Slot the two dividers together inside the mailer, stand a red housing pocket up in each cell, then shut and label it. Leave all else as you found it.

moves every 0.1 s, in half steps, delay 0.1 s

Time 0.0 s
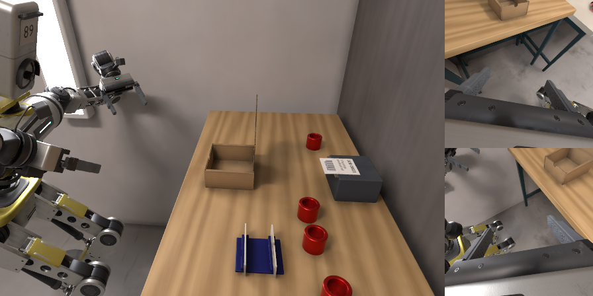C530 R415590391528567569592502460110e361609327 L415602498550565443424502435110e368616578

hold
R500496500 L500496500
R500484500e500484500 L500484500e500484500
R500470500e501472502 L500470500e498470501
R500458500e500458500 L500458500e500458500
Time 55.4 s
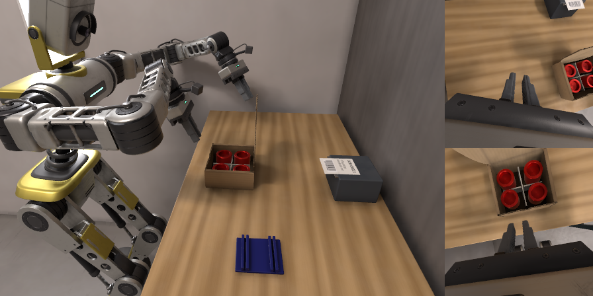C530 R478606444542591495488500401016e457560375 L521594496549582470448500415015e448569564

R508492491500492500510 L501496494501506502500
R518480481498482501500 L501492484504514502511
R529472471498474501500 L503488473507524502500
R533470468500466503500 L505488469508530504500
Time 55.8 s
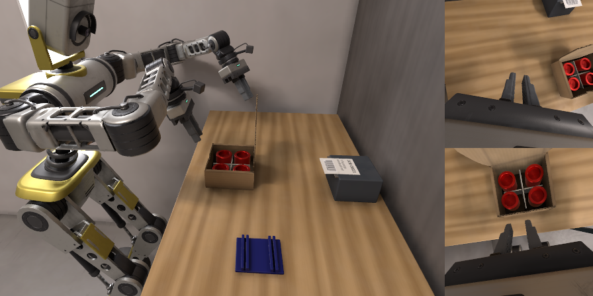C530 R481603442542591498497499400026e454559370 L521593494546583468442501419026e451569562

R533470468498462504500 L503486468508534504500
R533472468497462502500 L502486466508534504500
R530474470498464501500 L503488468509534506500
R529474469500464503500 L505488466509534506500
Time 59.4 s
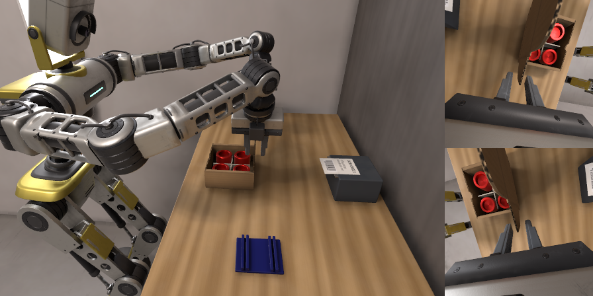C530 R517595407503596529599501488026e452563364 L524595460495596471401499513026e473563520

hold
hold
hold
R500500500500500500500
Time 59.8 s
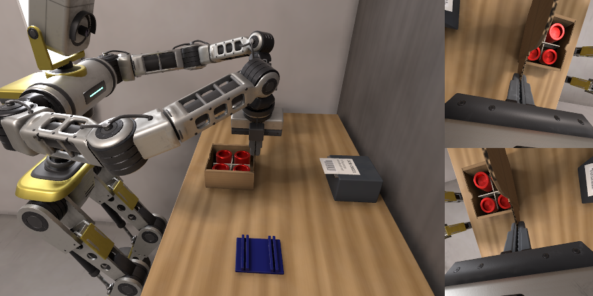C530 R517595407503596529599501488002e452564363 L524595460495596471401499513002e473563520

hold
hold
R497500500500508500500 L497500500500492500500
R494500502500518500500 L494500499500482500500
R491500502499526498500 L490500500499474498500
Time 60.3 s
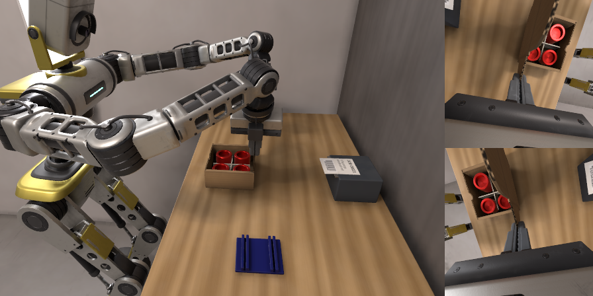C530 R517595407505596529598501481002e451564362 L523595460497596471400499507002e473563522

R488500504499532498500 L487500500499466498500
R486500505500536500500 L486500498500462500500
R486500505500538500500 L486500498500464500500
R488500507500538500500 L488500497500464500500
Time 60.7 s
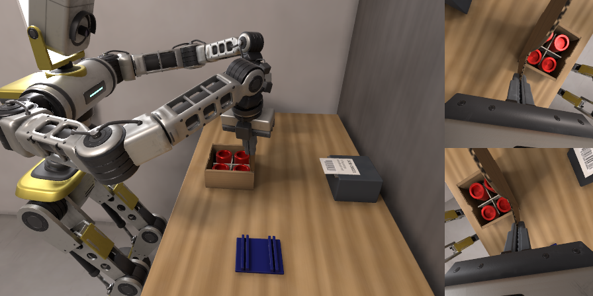C530 R514595408513596526590500457002e448565357 L520595460506596471402500481002e471564528

R488500507500538500500 L486500495500462500500
R489500508500538500500 L486500495500462500500
R489500508500538500500 L488500494500462500500
R490500510500536500500 L487500492500462500500
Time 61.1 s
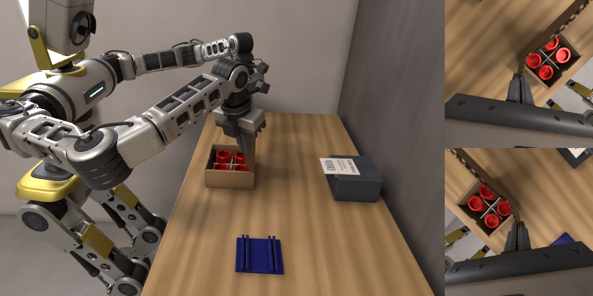C530 R511596409520595522574499433002e446564354 L518596459514596474411501454002e471564530

R490500510501536502500 L488500491500462500500
R491500512501538502500 L488500491500464500500
R491500512500538500500 L490500490500464500500
R492500513500536500500 L490500490500464500500
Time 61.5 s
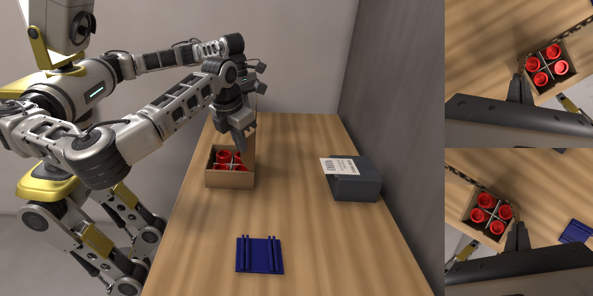C530 R509596412526595515553499415002e446563354 L515596458521595479428501431002e471562530

R492500513500536500500 L489502488500464500500
R492502513500536497500 L489502488499464496500
R491502514501536494500 L486504488498464494500e501488492
R491502514501536494500 L486504488497464492500
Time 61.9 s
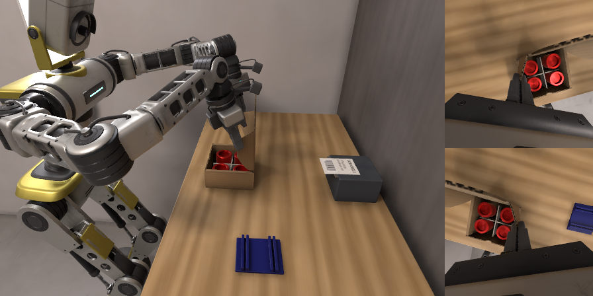C530 R507596414532594508528498404002e447562355 L513596455529595485449501414002e471561529

R491504514502536493500e506486511 L486504488497464492500
R494504515501536492500e507488512 L488504487497466492500
R494504515501536492500 L488506487496466491500
R490508513502532486500 L484508489494470485500
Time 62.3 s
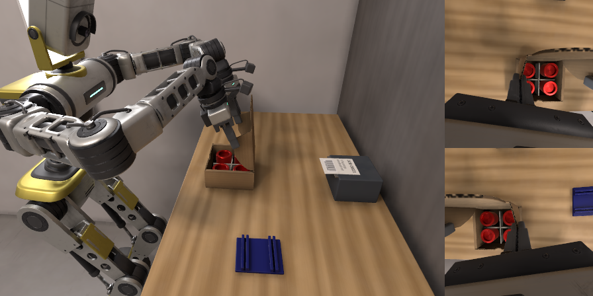C530 R505597418539592499500498400002e448561357 L510597453538592491475501403002e471559526

R484512512501526477500 L481512492493474478500
R480516510500518473500 L478516494494482472500
R480518507500512470500 L478520497495490469500
R479522506498506467500 L477522499495496466500
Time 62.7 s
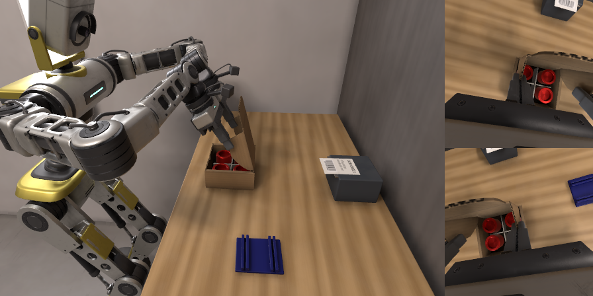C530 R502600420557582492485501401002e447562356 L506600452557582494489500401002e471561527

R478524504497500465500 L477524502494498465500
R480524503495498466500 L478526501495500464500
R481526502495500466500 L480528503497502465500
R483526500495500466500 L482528503497502465500
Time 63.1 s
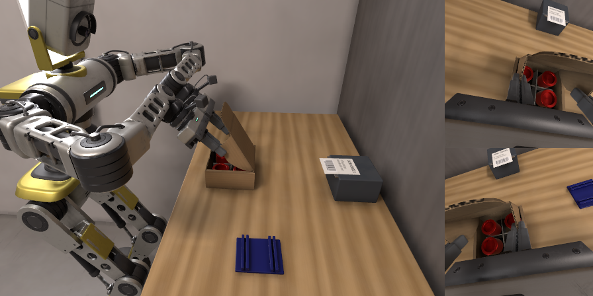C530 R497605420577562490485502401002e447568354 L502605452577563491490499401002e472565528

R486526501493498468500 L484528502498504467500e504520492
R488522501494498475500e506514508 L487524502500504473500e504506485
R491516502495498484512e507500510 L491518502498502481500e505490486
R496508501497498492500e504494505 L493510500498502491500
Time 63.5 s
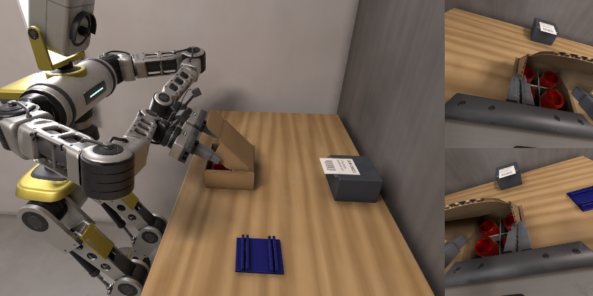C530 R495610420589544489487501401013e448571356 L499610453589544489488500401002e472567525

hold
hold
R498498501
R487494502e505486504
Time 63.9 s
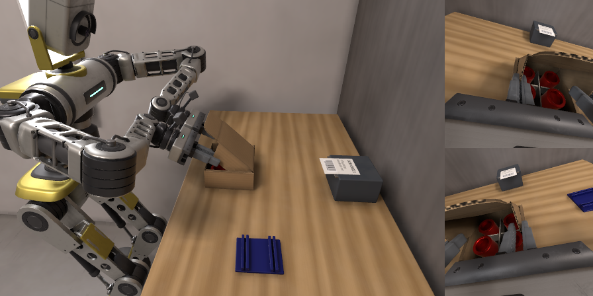C530 R495610420589544489487500401014e448571356 L499610453590543489488500401002e472566524

R472488503e506466508
R467484502e506460515
R470484503e506462511
R481486492502500509500e491470492
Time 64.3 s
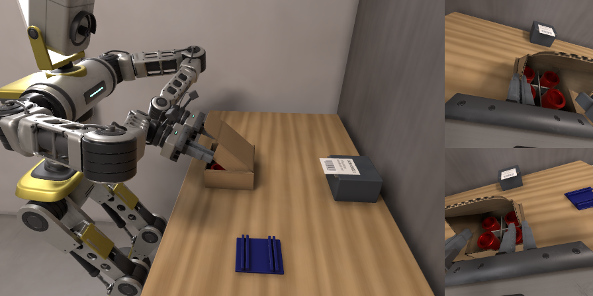C530 R488607421589544489488500401014e449563358 L499610453590543489488500401002e472566524

R493488478500498517497
R501482467501494524500
R503474468500486530500
R506468478499476528500
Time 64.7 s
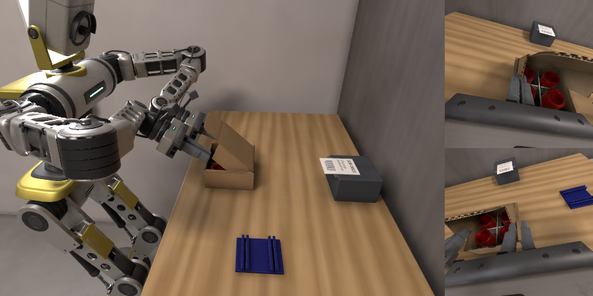C530 R488603415581559493493498400011e440557348 L499610453590543489488500401002e472566524

R510466490497470522500
R510466497496468518500
R512466499498466517496
R510466497498466517500
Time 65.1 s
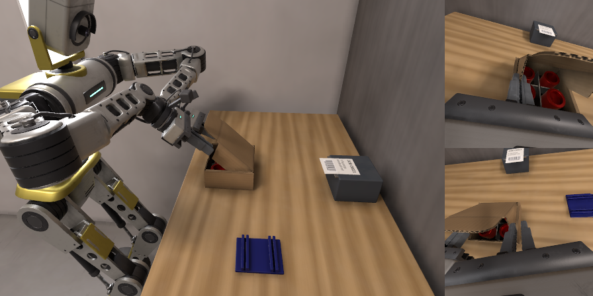C530 R490596414570570510517497401003e430553340 L499610453590543489488500401002e472566524

R510466497496466515500e472482486
R510466500495466516500
R508466501495466516495
R506468508496466515500
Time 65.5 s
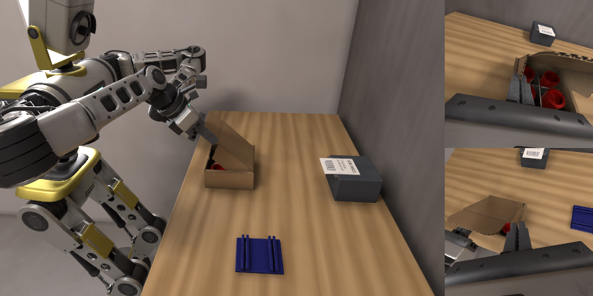C530 R492588414557579524541498409000e426550338 L499610453590543489488500401002e472566524

R504470515497464512500
R498472531497462510500
R495476544498462507500
R493478555498464504500
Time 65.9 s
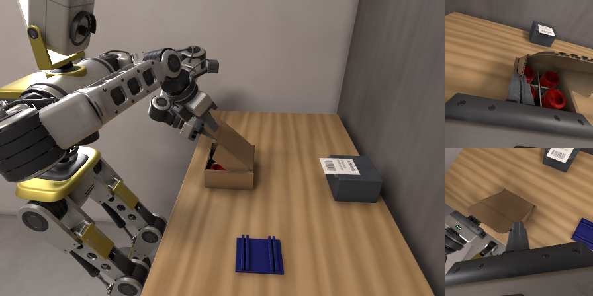C530 R492582420542583536565500424000e430548341 L499610453590543489488500401002e472566524

R491480559498464501500
R490492547500472500500
R493504530500482500500
R498506514500492500500
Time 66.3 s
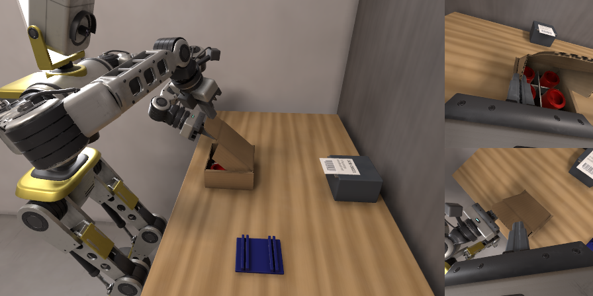C530 R491580430533584543579500439000e435548346 L499610453590543489488500401002e472566524

hold
hold
hold
R494514499
R488526501
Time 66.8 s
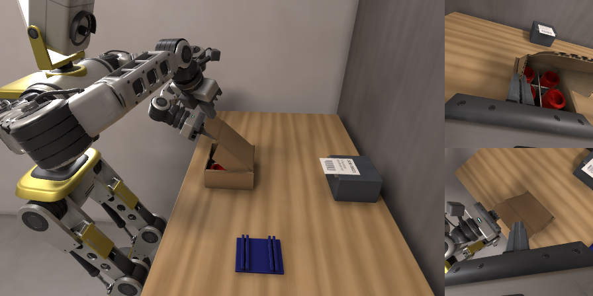C530 R491581430533584543580500439000e435549346 L499610453590543489488500401002e472566524

R482530503
R478528504e491502492
R478528501
R481530502
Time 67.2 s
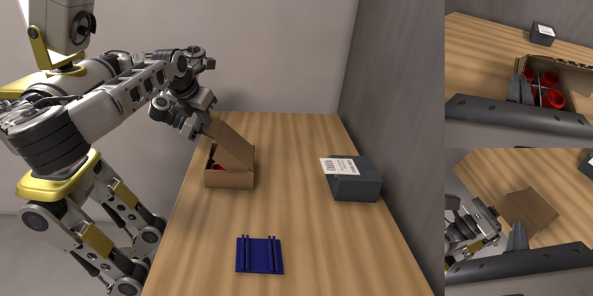C530 R487587431533584543579500439000e434550344 L499610453590543489488500401002e472567524

R483534500503498498500 L500500500
R487532500508498494500
R494530499511494494500
R499530498511492494500
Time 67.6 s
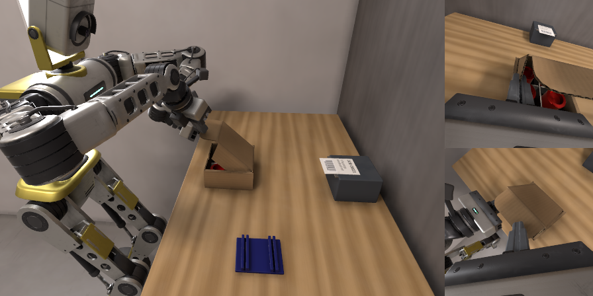C530 R484593431536580547580500440000e432555340 L499610453590543488487500401002e472567524

R503524498508494494500
R505518496505496496500 L500500500500500503512
hold
R503506498500500500500 L500500500
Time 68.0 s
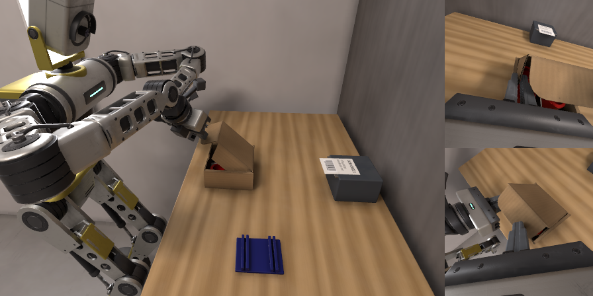C530 R484597431537576554583500444000e430558338 L499610453589543489487500401014e472566524

R503504498500500500500 L488496501e501478494
L475488503e500462483
L468484504e500460483
L470486507501500502500e498462487
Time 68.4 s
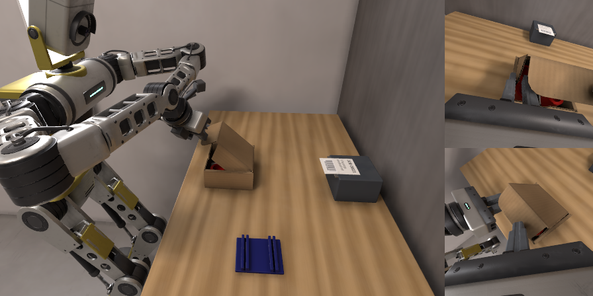C530 R484597431537576554583500444000e430558338 L495608453589544488487500401014e472560522

L482488513503500508500e494470505
L497490520504500515503e489478533
R506504498 L510488527504506522500e478476561
R506504498500500500500 L514482529507512527493
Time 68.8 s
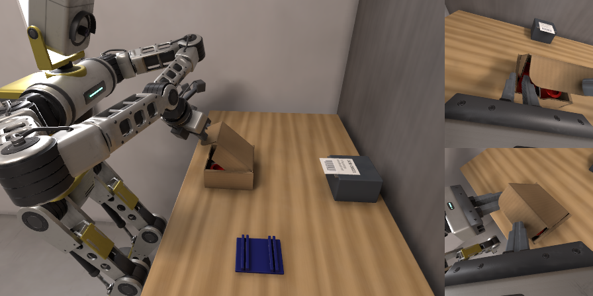C530 R484597431536576554583500444000e430559338 L492606456586551489487500401017e470554528

R506506498502498499500 L517480520509520526500
R506508498503498498500 L522482509508526521500
R506510498 L524484502506530518500
R506508498500498497500 L523484498506532515500
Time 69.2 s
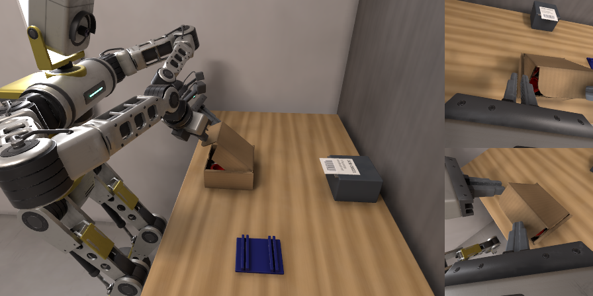C530 R485598431536574556584500445000e429560337 L496602460573565480471503404009e463550543

R506508498502496496500 L522482496508532514500
R506508498501496494500 L523482498508532514497
R505508496501494494500 L523482498508530514500
R505508496499494496500 L523484498508530514491e490488510
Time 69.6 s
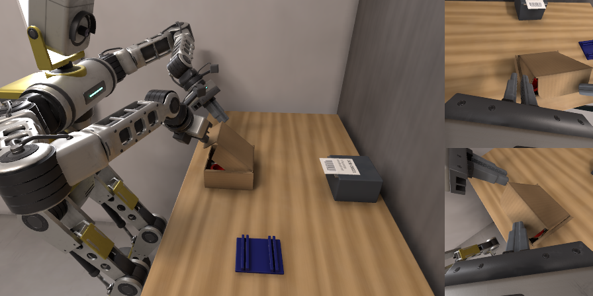C530 R485599431537573558585498448000e428562337 L501598460559574468449503414003e459549548

R506508498498494494500 L521486494508532514500
R506510498500494493500 L522488489509530516500
R505508496501494494500 L520498473510528517500
R505508496499494496500 L515512456513526518500
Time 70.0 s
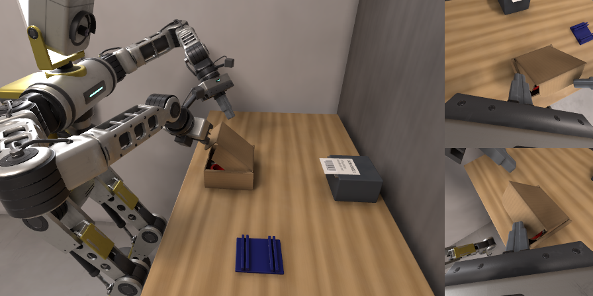C530 R486601431537571560588494452000e428563336 L506595458542582461431501428000e460547545

R505508496498494494500 L511524437516520515500
R505508496500494493500 L509532428518514514500
R503508498501494494500 L505532446513508510500
L503528473506504505500
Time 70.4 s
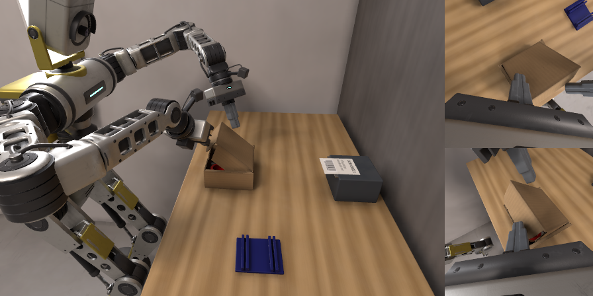C530 R486602431537569562590491457000e427564335 L508600444526591467421500438000e468548529

L501516492
R503502498
hold
hold
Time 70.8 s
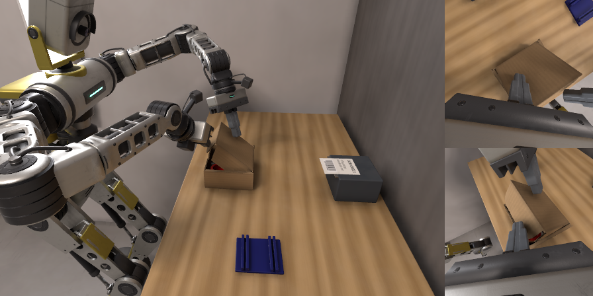C530 R486602430537569563590490457000e427565335 L508603442525591468421500439000e469549527

R506504498498494494500 L499504498
R508508497499488488500 L497506500
R508514497502486486500 L494510499
R505518496501488484500 L493512500
